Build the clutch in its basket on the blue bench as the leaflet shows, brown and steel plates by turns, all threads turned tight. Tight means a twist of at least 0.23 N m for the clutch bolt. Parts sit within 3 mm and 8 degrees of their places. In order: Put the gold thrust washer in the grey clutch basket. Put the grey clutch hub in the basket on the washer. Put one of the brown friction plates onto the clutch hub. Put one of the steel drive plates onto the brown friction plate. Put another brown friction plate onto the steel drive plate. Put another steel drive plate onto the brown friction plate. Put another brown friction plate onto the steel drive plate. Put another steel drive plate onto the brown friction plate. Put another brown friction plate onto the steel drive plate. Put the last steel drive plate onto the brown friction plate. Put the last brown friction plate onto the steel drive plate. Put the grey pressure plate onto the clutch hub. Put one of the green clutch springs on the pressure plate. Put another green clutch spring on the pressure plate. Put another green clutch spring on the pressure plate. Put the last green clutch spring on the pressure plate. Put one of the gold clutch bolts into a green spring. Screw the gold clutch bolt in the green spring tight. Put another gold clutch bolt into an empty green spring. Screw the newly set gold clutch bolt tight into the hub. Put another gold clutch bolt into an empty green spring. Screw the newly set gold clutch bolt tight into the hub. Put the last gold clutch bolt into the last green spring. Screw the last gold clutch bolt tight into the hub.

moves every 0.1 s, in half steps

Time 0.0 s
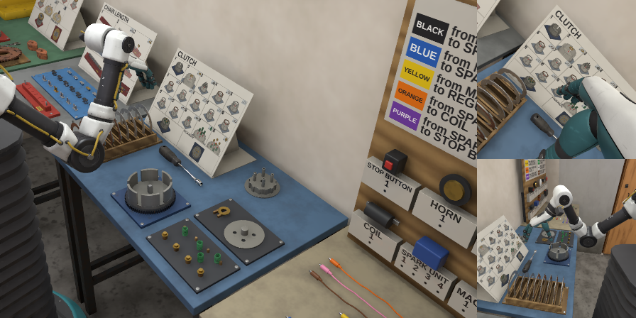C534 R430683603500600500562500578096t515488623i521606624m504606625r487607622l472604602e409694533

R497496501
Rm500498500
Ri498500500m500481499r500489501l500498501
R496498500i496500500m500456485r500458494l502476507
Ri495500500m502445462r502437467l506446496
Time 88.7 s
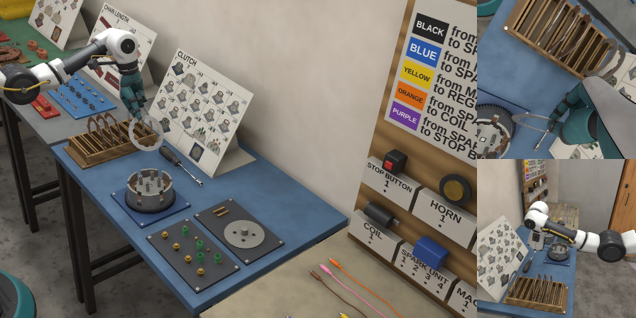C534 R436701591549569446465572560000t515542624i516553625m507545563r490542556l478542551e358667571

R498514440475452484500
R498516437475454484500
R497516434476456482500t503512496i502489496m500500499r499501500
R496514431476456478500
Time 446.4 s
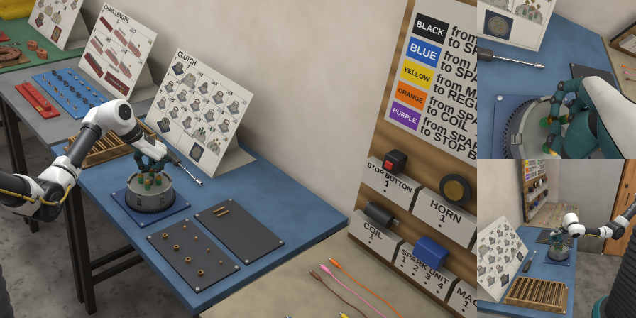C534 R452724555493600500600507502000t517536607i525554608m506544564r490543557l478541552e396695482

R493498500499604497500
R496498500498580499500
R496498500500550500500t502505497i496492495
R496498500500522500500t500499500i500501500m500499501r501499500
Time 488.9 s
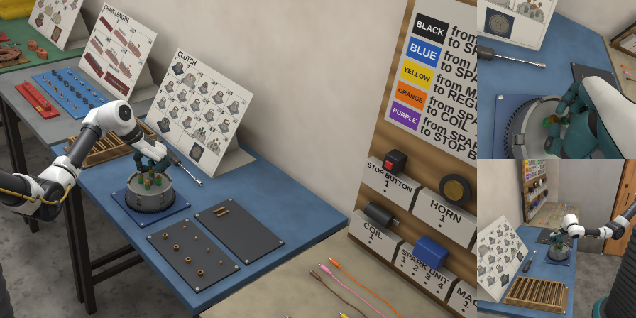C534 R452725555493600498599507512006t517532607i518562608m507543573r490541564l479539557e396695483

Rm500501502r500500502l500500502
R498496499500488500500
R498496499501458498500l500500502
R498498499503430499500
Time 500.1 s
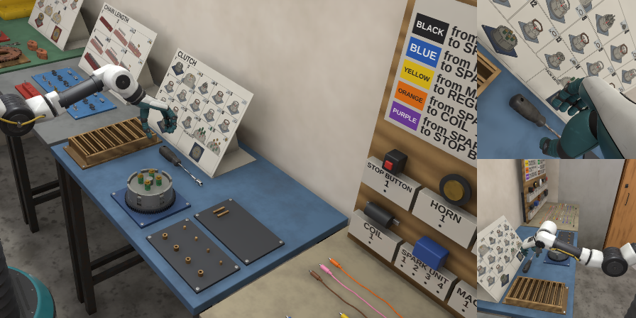C534 R450719602518596477578500563050t515514625i521579625m504579625r488580622l473582609e354688563

hold
hold
hold
hold
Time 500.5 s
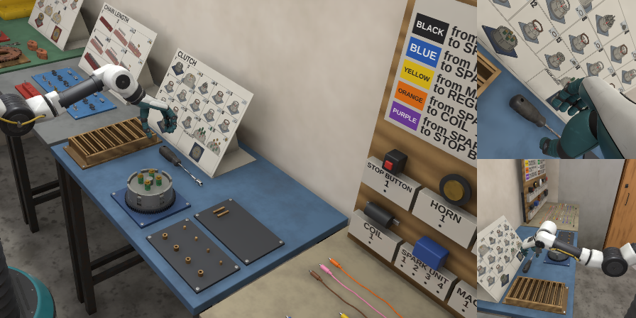C534 R450719602518596477578500563050t515514625i521579625m504579625r488580622l473582609e354688563

R511498512
R525508523
R531536527500498500500
R525568523
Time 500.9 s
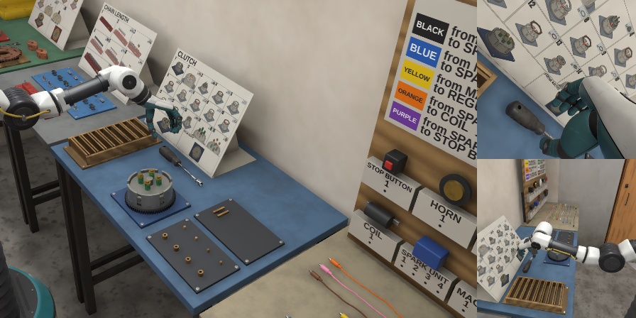C534 R455723606518596477578501563050t515514625i521579625m504579625r488580622l473582609e358683565

R513574517
R498562511
R492554505
R496550500t500504500i500496500m500496500r500496500l500496500
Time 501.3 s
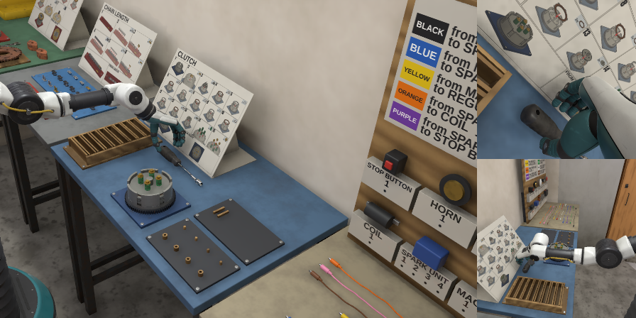C534 R456737609518596477577501563050t515514625i521579625m504579625r488580622l473582609e360679567

R502538497501500498500t500508499m500498500
R503524495t500503500m500497500
R499510497t501510498i500494499m500497499
Rt500498500i500499500m500499500
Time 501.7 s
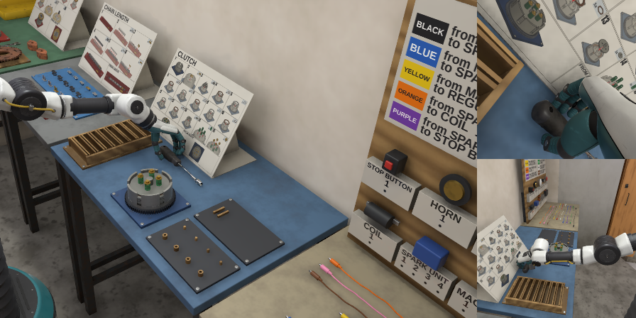C534 R457744608518596477577500563039t515521624i521574625m504575625r488576622l473578609e363676567

Ri500501500
R496496500t499501501i500496501m500496501r500495500l500495500
Ri500495500
Ri500495500m500495500r500495500l500495500
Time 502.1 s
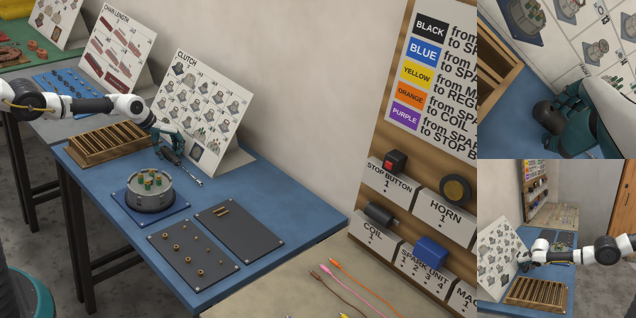C534 R457744608519596477577500563034t515522624i521571626m504572626r488572622l473575609e362677567

Rt500504500i500494500m500494500r500495500l500495500
Rt500504500m500494500r500495500l500495500
Rt500501500i500498500m500499500r500494500l500494500
Rt501512497i500494498m500498498r500495500l500495500
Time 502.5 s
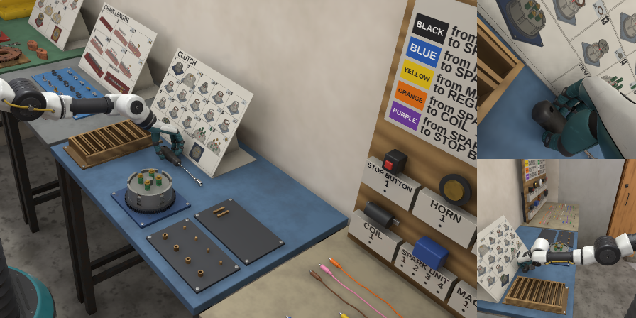C534 R457744608519596477577500563030t515523625i521568626m504568626r488566622l473568609e363677567

Rt502524492i499489496m500495497
Rt503532489i499484495m500492497r500495498
Rt503530489
Rt502530489i500482494m501491497l500498500
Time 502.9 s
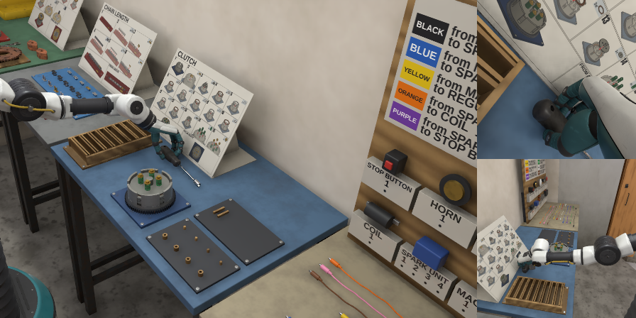C534 R457744608518596477577500563027t516526624i520567625m504568625r487565622l473565609e362677567

hold
Rr501496499l500499500
R497494501
R497482501
R497466501503500499500
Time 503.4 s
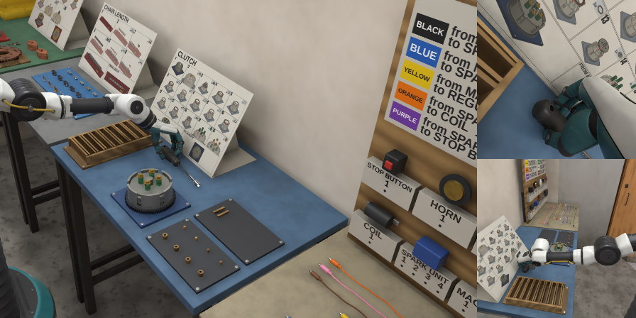C534 R457743608518596477578500563027t516526624i521567625m504568625r488565621l472564609e362677567

R502450501508506495500
R504440500514514492500
R511432502523522491500
R516428501529530488500
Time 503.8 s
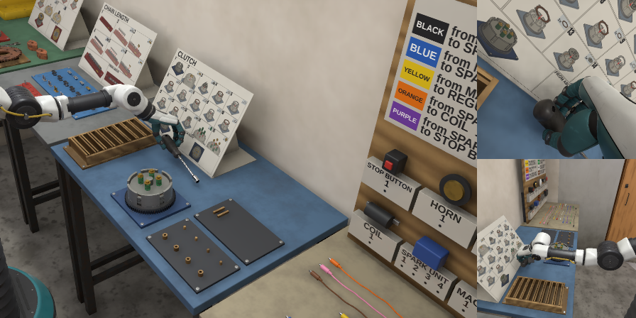C534 R459732608521597486583491555027t516526624i521567625m504568625r488564621l472564609e359683565

R520426498532534487500
R517426496533534485500
R516424489531534484500
R515426484531534484500
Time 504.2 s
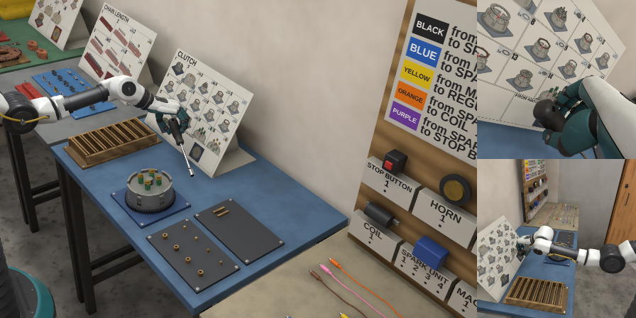C534 R463717608529596503592472529027t516526624i521567625m504568625r488564621l472564609e357686563

R516424479533534485500
R514424478533534485500t500530489i499483495
R511424471533534485500
R510426466533532485500
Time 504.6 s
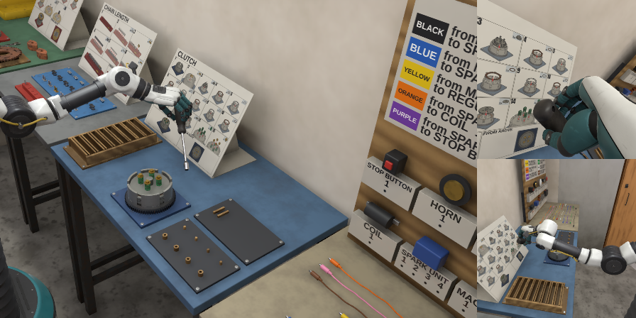C534 R468702603541590517591459497027t516526624i521567625m504568625r488564621l472564609e356688561

R507428459533532485500
R505430458532534487500
R501436453532534487500
R499442450533534485500
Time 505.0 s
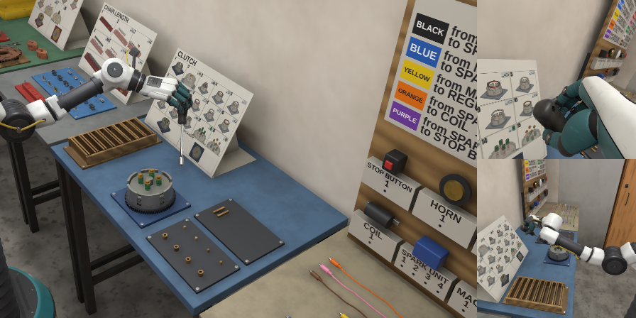C534 R470687595555579527582455465027t516526624i521567625m504568625r488564621l472564609e356690558

R497450446533534485500
R493454444533534485500
R488460440532534487500
R485464438533534485500
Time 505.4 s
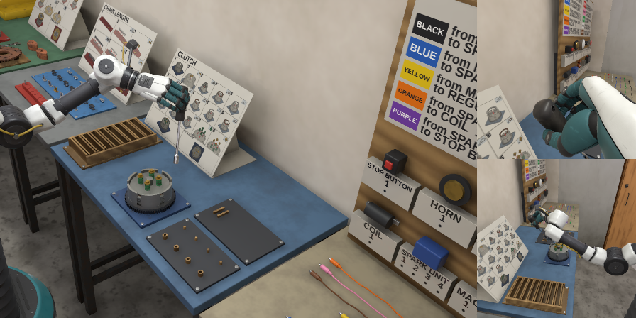C534 R470678582569566529565460435027t516526624i521567625m504568625r488564621l472564609e355693554

R480472438533534485500
R478478434533534485500
R475482432532534487500
R472484432532534487500
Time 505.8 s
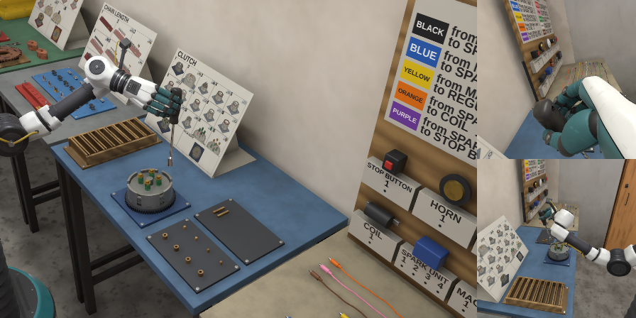C534 R466673568582551525543473414027t516526624i521567625m504568625r488564621l472564609e353696549

R466490434533534485500
R462494433533534485500
R461498435530532486500
R467500444526528488500
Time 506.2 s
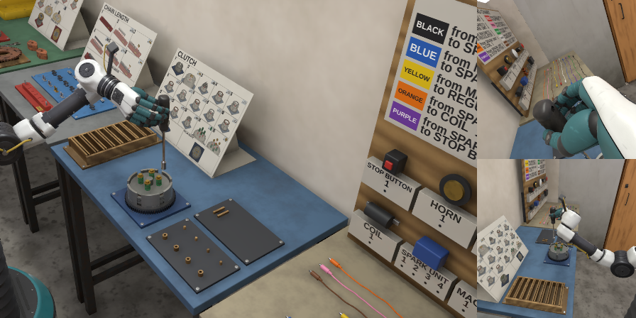C534 R460671553592538515519493402027t516526624i521567625m504568625r488564621l472564609e351700544

R479512463519520493500
R489520484t499530489
R495516497
hold
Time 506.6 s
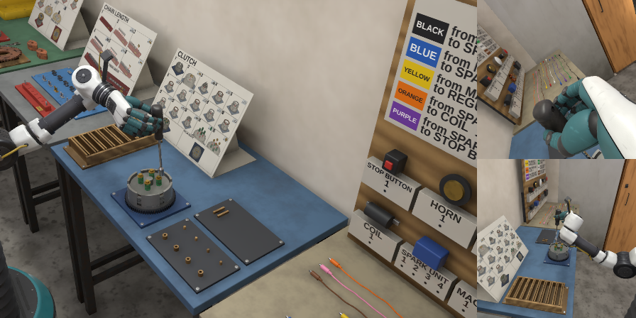C534 R457675548594534510510500400027t514526624i521567625m504568625r488565622l472564609e349702541

hold
hold
R496494502501500503500
R498494503500500504500
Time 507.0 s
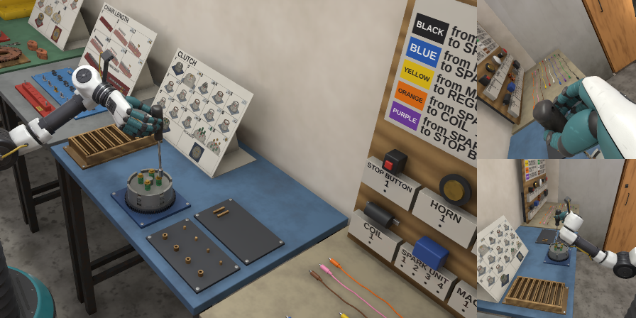C534 R457675548593535510510501400027t514526624i521567625m504568625r488565622l472564609e349702541

R497494505500500504500
R497494505500500504500
hold
hold
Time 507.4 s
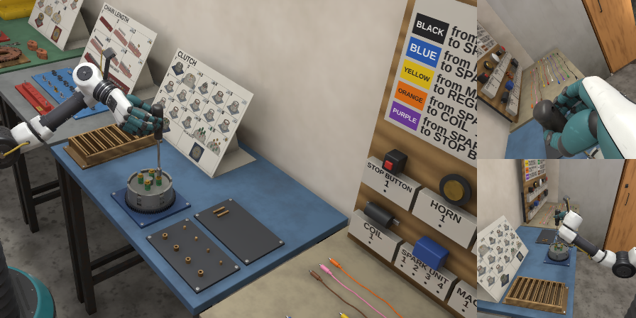C534 R457675549592537509510501400027t514526624i521567625m504568625r488565622l472564609e350701542

Rt502530489m500491497
hold
hold
R497498498
R495500497
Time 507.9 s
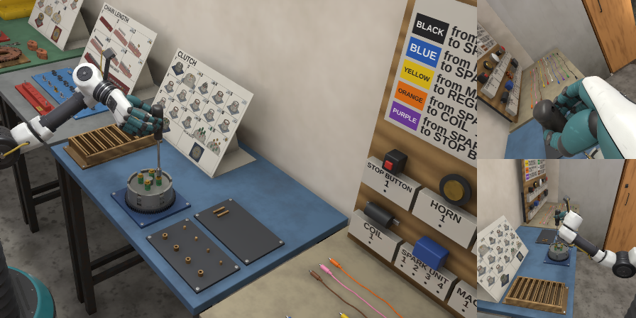C534 R457675548592537509510501400027t514526624i521567625m504568625r488565622l472564609e350701542

R494502498
R496502500500502500500
R497502501
R497502501
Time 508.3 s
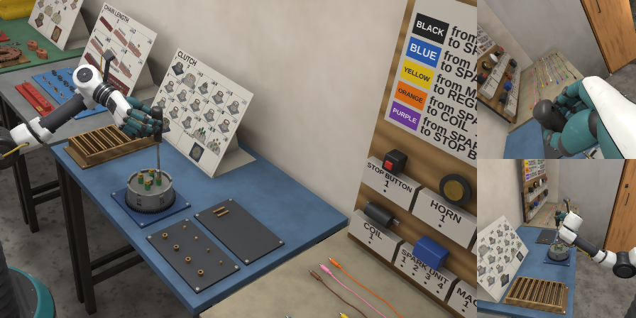C534 R457676548592537509509501400027t515526624i521567625m504568625r488565622l472564609e350701541

R496504502500506500500
R498506503499514502500
R498504506499520502500
R498504506499518502500
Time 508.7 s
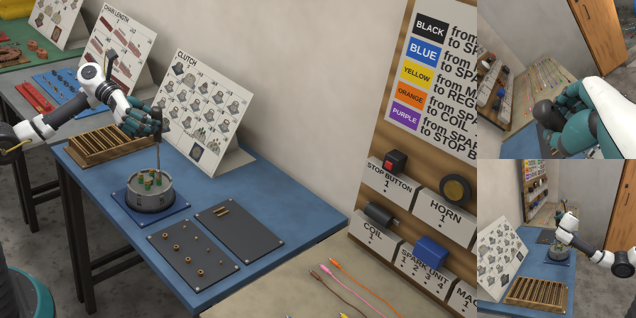C534 R457676548593537499499500400027t515526624i521567625m504568625r488565621l472564609e351700545

R500504504500512500500
hold
hold
R497504501501506503500
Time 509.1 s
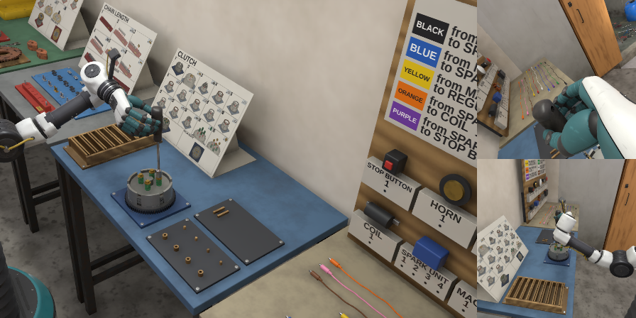C534 R457676548593537495495500400027t515526624i521567625m504568625r488565621l472564609e352698546

R498504503501514503500
R498504506502520501500
R498504506500518500500
R500500504500512500500
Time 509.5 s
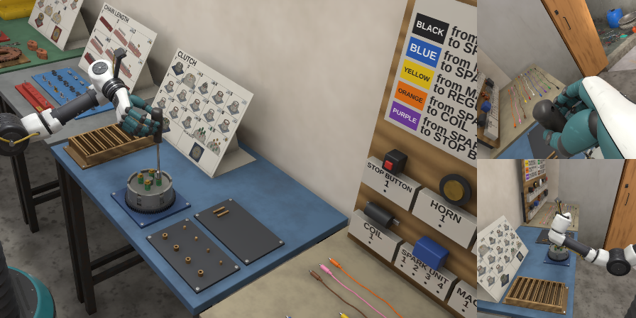C534 R457677548591537484482500402027t515526624i521567625m504568625r488565621l472564609e354695550

hold
hold
hold
R496496502500510500500
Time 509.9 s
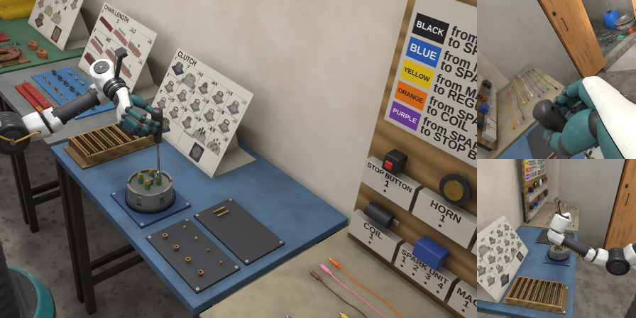C534 R457677548591537482481500402027t515526624i521567625m504568625r488565621l472564609e355695551

R498496503500522500500
R498496506500526500500
R498496506500526500500
R500496504500526500500
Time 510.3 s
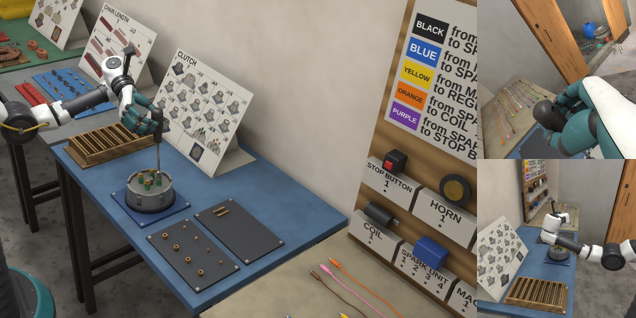C534 R457677549586537466463500407027t514526624i521567625m504568626r488565622l472564609e359689555

R499496502500526500500
R497496501500518500500
hold
hold
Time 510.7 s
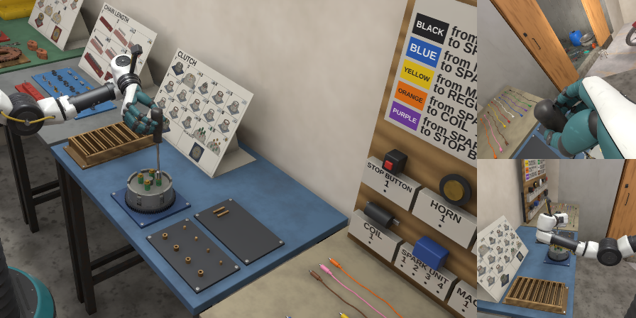C534 R457677549582537457454500411027t514527624i521567626m504569626r488566622l472564609e363683558

R496496502500510500500
R498496503500518500500
R498496503500516500500t503528490m500489496r501493498
hold
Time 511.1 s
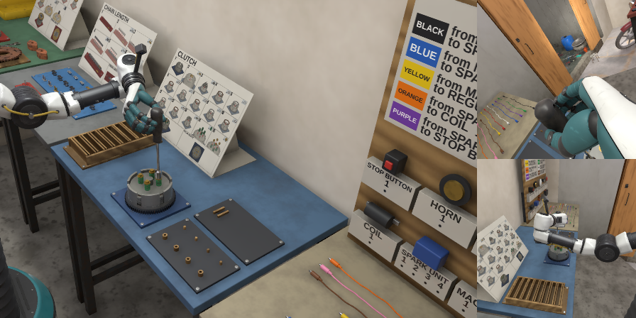C534 R457677549578537450447500415026t513528623i521567626m504570626r488567622l472564609e366679560

hold
hold
R496496500500506500500
R497496501500510500500
